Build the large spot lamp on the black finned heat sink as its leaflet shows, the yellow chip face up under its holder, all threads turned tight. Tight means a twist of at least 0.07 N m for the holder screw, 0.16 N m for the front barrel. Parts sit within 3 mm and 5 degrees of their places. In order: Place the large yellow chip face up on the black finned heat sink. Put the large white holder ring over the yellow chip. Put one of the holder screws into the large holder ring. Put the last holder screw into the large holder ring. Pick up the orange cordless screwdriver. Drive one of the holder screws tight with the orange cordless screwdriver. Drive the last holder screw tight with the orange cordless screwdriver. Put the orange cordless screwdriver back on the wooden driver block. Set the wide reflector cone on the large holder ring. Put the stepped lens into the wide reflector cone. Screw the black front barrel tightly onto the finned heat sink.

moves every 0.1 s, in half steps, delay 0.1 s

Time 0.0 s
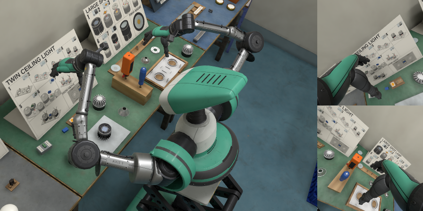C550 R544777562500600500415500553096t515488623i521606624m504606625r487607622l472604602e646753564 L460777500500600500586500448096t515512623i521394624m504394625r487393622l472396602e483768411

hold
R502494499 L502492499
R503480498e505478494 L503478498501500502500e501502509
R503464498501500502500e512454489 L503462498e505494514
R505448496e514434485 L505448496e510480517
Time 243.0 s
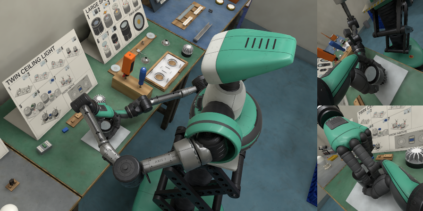C550 R497838482466553422408499540048t516515624i523577625m507578625r490543556l478542551e610818552 L498825482500600500415500447069t514496624i524410625m505413626r490458557l478459552e521776404

Li500501500m503493500l500500503
Lm503493500r500500504l500500503
R498500501 L503498501500496500500m502493500r500500502l500500502
L504500501500464500500r500500502
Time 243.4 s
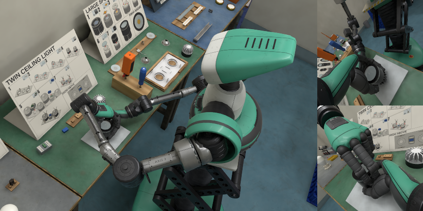C550 R497838482465553422408499540048t516515624i523577625m507578625r490543556l478542551e611818552 L498825482500600500415500447071t514497624i524410625m506411625r490460563l478460557e521776404

L504500501500426500500m502493499r500500502l501500501
Rt501541487m499482495 L503500501500400500500l501500501e535502415
L500500500500394500500m500496500r500500501
L500498500502394499500m498503501l500501501
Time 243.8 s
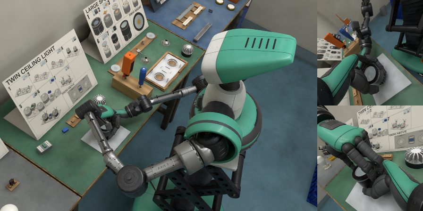C550 R497838482466553422408500540048t516514624i523577625m507577625r490543556l478542551e610818552 L498825482500600499446499416074t514497624i524411625m508405625r490459566l479460559e526777393

L499498503503394501500m497503501
L499500503503394501500m497502500
L501500502501396502500m497501500
L501500502500396500500m497500500
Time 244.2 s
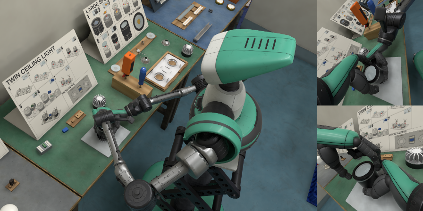C550 R497838482466552422408500540048t515514624i523577625m506577625r490543556l478542551e610818553 L498825482500600499517499401072t514497624i524410625m508410625r490460566l479461560e532775380

L501500502500396500500m499500500
L500500500500394500500
L498500501500392500500i500499500m501500500
L498500501500392500500i500499500e481546575
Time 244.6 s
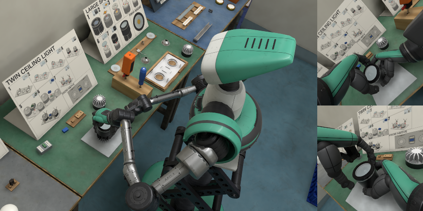C550 R497838482466553422408500540048t515515624i523577625m506578625r490543556l478542551e610818552 L498825482501600500578499438071t514497624i524411625m506410625r490460566l479461560e534780382

L500500500498396501500
L502500499496428501500
L502500499496466501500
hold
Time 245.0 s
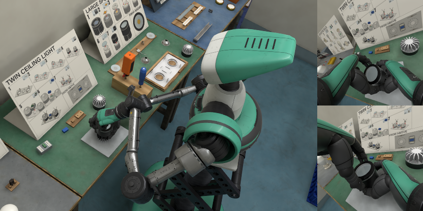C550 R497838482466553422408500540048t515515624i523577625m506578625r490543556l478542551e610818552 L498824482500600501600500500072t514497624i524410625m506410625r490460566l479461560e531789396

hold
Lt501499500i500501500m500502500
L500502500t501495500i500505500m500505500
Lm500505500
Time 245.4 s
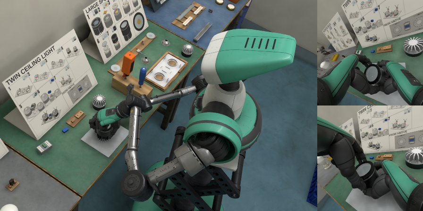C550 R497838482466553422408500540048t515515624i523577625m506578625r490543556l478542551e610818552 L498824482499600500600501503070t515496624i524411625m506411625r490460566l479461560e531789398

Lt500495500i500505500m500505500
Lt500496500i500505500m500505500
Lt500501500i499500500m500505500
Lt500501500i500499500m500505500
Lt500494500i500503500m500502500
